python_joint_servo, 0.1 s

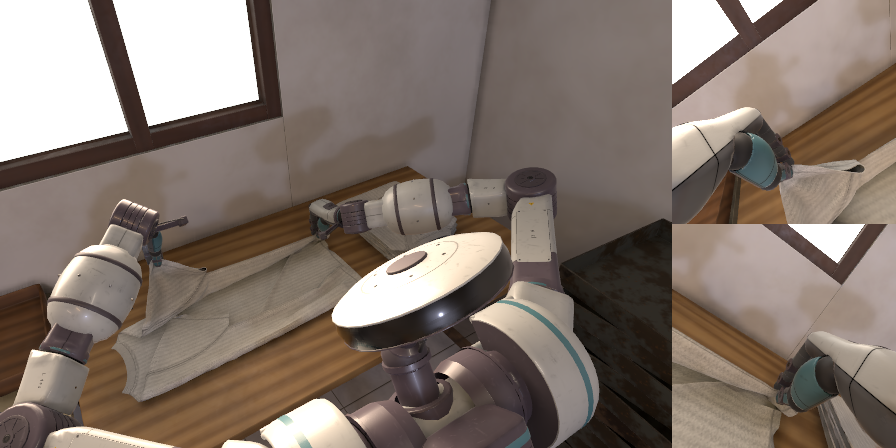R joints 136 53 -111 106 30 -50 83, 899 -233 69, 39 0 -92, 92 0 39, 0, tips 20 48 154, 31 62 155, 5 60 154. L joints 115 48 -61 96 56 -78 41, 895 252 181, 11 -1 -99, -99 3 -11, 0, tips 23 -49 153, 31 -62 155, 8 -60 154. Torso joints 280. Base. Camera -186 318 962, 71 -40 -58, -52 -86 -3
right.servo_j([2.379, 0.919, -1.931, 1.852, 0.526, -0.879, 1.454])
right.gripper.move(0.000)
right.move_thumb(0.020, 0.048, 0.154)
right.move_index(0.031, 0.062, 0.155)
right.move_middle(0.005, 0.060, 0.154)
left.servo_j([2.004, 0.838, -1.071, 1.677, 0.970, -1.362, 0.724])
left.gripper.move(0.000)
left.move_thumb(0.023, -0.049, 0.153)
left.move_index(0.031, -0.062, 0.155)
left.move_middle(0.008, -0.060, 0.154)
torso.move(0.280)
base.move(0.000, 0.000, 0.000)

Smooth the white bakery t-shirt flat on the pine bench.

right.servo_j([2.391, 0.909, -1.935, 1.834, 0.571, -0.874, 1.426])
right.move_thumb(0.026, 0.084, 0.139)
right.move_index(0.028, 0.039, 0.144)
right.move_middle(0.007, 0.051, 0.149)
left.servo_j([2.035, 0.780, -1.099, 1.560, 0.986, -1.380, 0.690])
left.move_thumb(0.025, -0.082, 0.138)
left.move_index(0.028, -0.040, 0.144)
left.move_middle(0.007, -0.050, 0.149)
